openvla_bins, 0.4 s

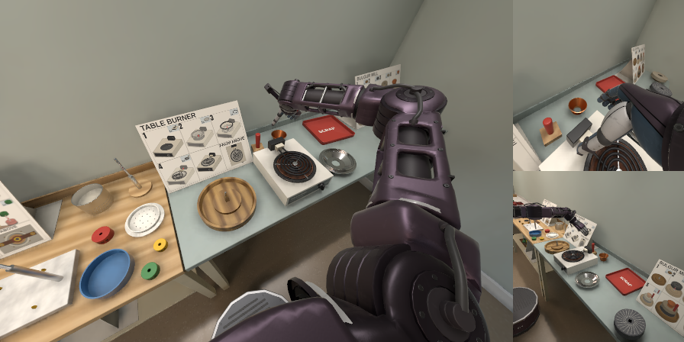R 98 -209 679, -32 37 87, 68 -55 48, 76, tips 13 -5 104, 18 83 106, 3 84 105, -10 84 102, -24 84 88. Base. Head -29 49. Camera 637, 0 -66 -75

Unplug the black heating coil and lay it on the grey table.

131 159 165 128 155 159 174 128 133 128 128 124 129 128 126 128 128 126 128 128 128 128 128 128 128 128 128
